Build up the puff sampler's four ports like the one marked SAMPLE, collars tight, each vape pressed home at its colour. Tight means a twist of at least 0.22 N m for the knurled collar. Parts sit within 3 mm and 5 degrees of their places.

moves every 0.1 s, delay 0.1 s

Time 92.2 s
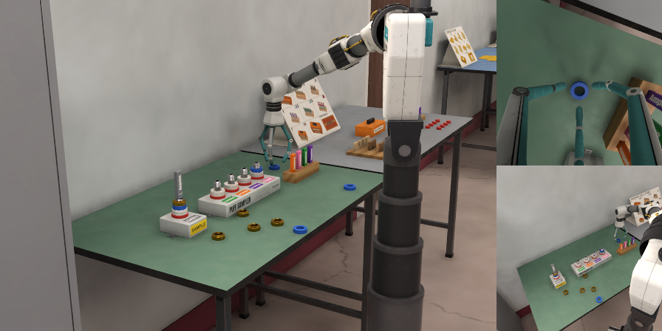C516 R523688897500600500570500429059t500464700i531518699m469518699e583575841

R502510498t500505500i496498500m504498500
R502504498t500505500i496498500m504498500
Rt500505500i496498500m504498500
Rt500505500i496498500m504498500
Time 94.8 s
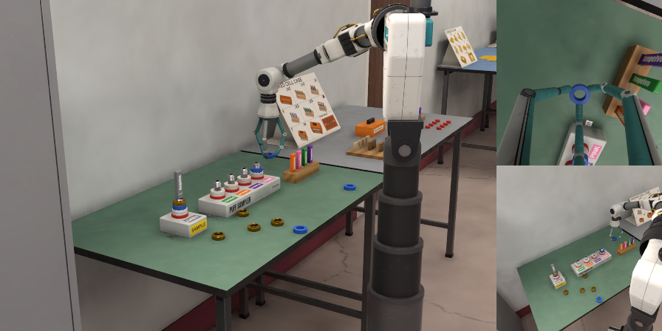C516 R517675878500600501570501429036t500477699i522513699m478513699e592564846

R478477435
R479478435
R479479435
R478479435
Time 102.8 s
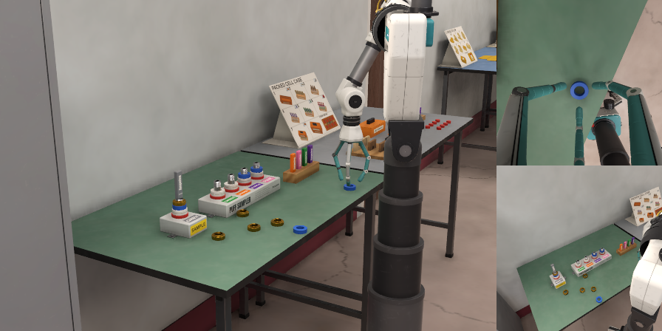C516 R589687832500600500570500429060t500464699i532518699m468519699e628535846

R500515497
R500517497t500505500i496498500m504498500
R500512498t500505500i496498500m504498500
Ri496498500m504498500
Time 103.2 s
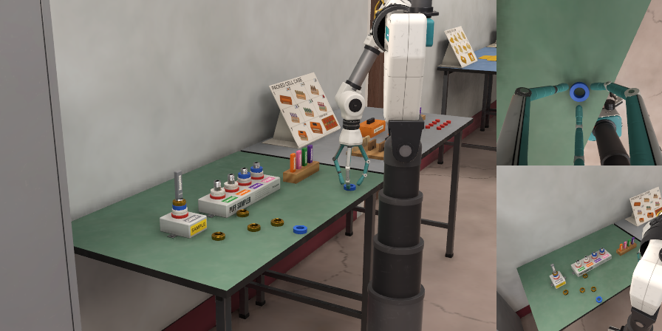C516 R588691831500600500570500429051t500469699i528516699m472516699e626538846

Rt500504500i496498500m504498500
Rt500504500i496498500m504498500
Rt500504500i496498500m504498500
Rt500500501i496497500m504497500
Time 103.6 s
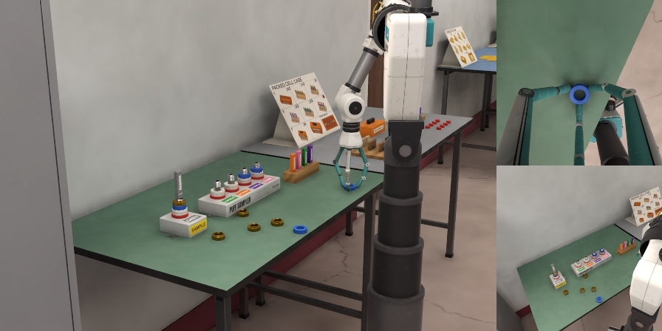C516 R588693832500600500570500429041t500474699i524514699m476514699e625539847

Rt500503499i496497499m504497499
Rt500508497i491495497m509495497
Rt500512496i486493495m514493495
Ri487492496
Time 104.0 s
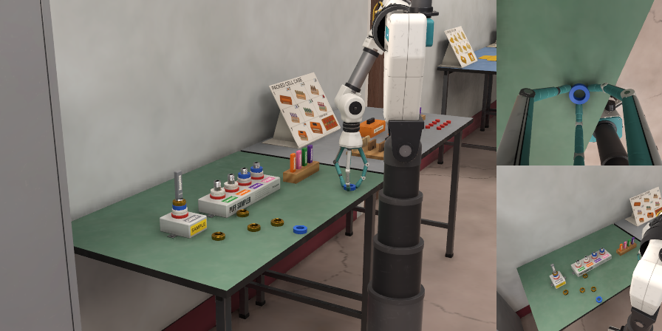C516 R588693832500600500570500429038t500475699i522513699m478513700e625539847

hold
R496494496
R489485494m513492496
R475477490
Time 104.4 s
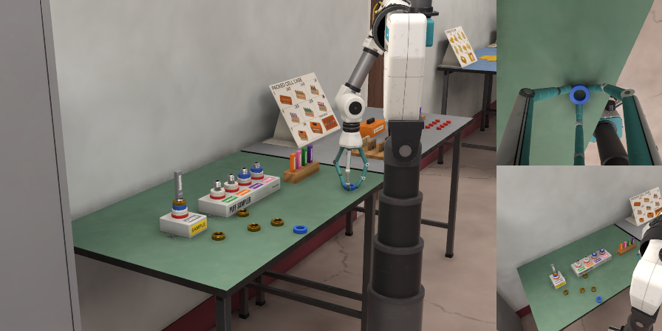C516 R588692831500600500570500429037t500476699i522513699m478513699e625539847

R460473486
R448474481
R442476480
R439479479
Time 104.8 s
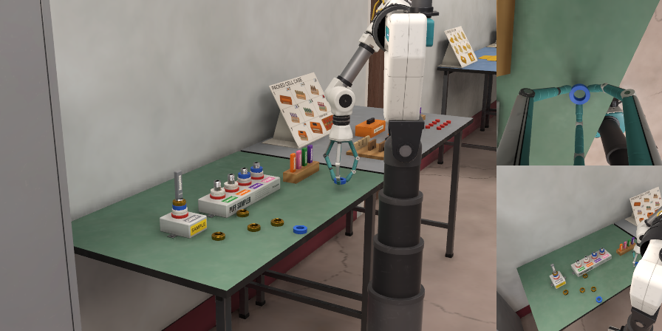C516 R577685828500600500570500429037t500476699i522513699m478513699e624539847

R439480479
R438482479
R438482480
R438483479
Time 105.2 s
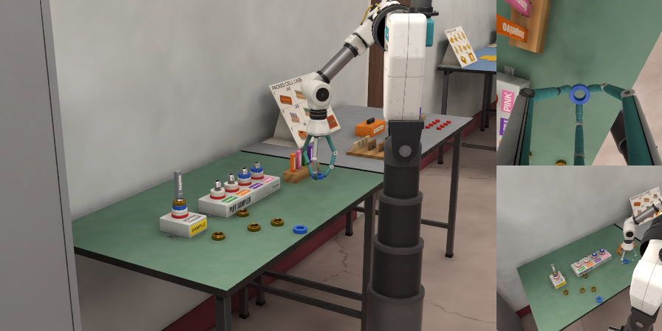C516 R556678821500600500570500429037t500476699i522513699m478513699e617546848

R438482479
R438482479
R438482479e455523495
R438482479501500501500
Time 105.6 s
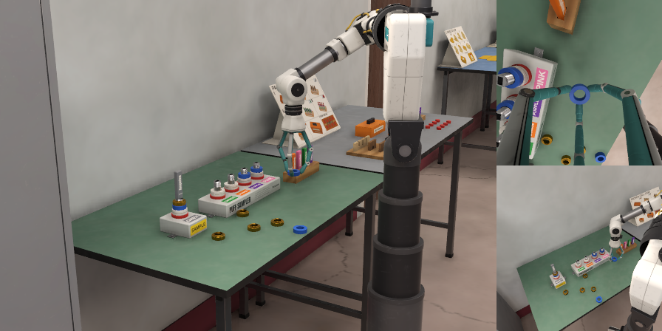C516 R535673815500600500570500429037t500476699i522513699m478513699e604556848

R438482480
R439483479
R439483479
R438484479
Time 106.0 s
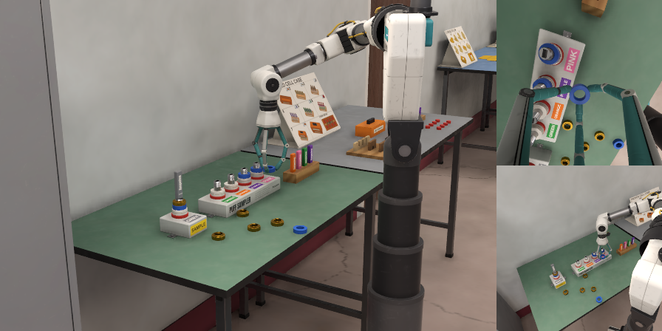C516 R513667808500600500570500429037t500476699i522513699m478513699e588563845

R438486479
R443492481
R453500483
R467504488
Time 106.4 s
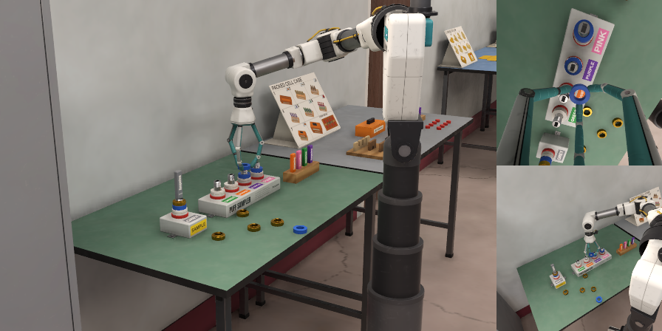C516 R492663802500600500570500429037t500476699i522513699m478513699e570569838

hold
R494500497
hold
hold
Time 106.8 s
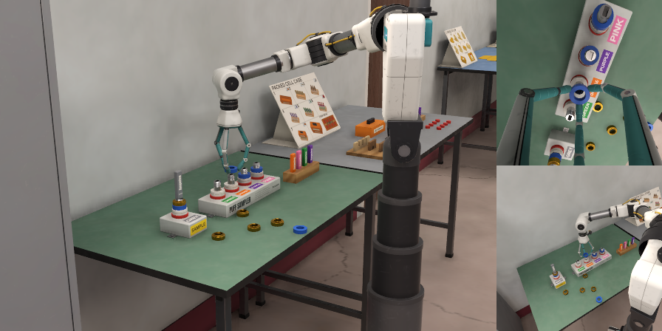C516 R483664799500600500570500429037t500476699i522513699m478513699e563571834

hold
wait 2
R502498500
hold
Rt500509498i487491496m514493496
